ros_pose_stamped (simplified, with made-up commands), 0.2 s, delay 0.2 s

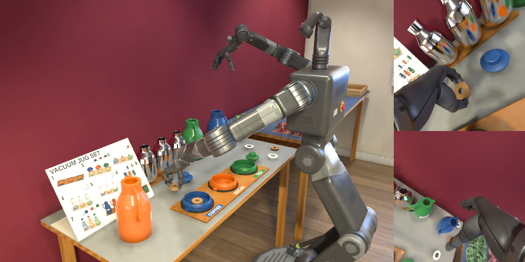R 575 -188 522, 0 0 -100, 100 0 0, 96, tips 15 -12 123, 21 106 124, 4 106 125, -13 107 122, -28 104 102. L 521 339 46, 0 0 -100, -100 3 0, 43, tips 15 -17 124, 24 -75 125, 6 -75 125, -10 -41 58, -22 -40 53. Base. Camera -417 1425 811, 56 -76 -33, -81 -59 -2
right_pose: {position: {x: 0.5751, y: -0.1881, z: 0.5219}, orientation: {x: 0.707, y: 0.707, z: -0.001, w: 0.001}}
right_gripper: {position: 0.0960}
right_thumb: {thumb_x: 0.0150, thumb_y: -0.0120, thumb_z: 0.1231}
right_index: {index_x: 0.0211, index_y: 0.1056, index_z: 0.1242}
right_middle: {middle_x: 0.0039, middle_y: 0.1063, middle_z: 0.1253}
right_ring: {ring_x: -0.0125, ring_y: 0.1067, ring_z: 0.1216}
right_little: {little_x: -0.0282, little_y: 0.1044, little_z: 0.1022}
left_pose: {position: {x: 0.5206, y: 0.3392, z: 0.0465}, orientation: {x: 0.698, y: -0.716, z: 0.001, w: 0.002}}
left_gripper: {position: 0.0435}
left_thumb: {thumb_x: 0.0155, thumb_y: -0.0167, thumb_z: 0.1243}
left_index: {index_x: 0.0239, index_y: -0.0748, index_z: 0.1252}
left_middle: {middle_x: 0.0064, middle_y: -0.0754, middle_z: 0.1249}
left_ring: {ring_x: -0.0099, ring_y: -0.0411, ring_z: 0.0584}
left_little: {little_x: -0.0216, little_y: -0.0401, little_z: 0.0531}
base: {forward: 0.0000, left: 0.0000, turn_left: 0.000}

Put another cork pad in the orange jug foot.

right_pose: {position: {x: 0.5748, y: -0.1883, z: 0.5221}, orientation: {x: 0.707, y: 0.707, z: -0.001, w: 0.002}}
left_pose: {position: {x: 0.4589, y: 0.2674, z: 0.0846}, orientation: {x: 0.628, y: -0.778, z: 0.001, w: 0.000}}
left_gripper: {position: 0.0288}
left_thumb: {thumb_x: 0.0160, thumb_y: -0.0246, thumb_z: 0.1233}
left_index: {index_x: 0.0239, index_y: -0.0720, index_z: 0.1246}
left_middle: {middle_x: 0.0063, middle_y: -0.0709, middle_z: 0.1241}
left_ring: {ring_x: -0.0099, ring_y: -0.0417, ring_z: 0.0579}
left_little: {little_x: -0.0212, little_y: -0.0402, little_z: 0.0530}
base: {forward: 0.0000, left: 0.0001, turn_left: 0.000}
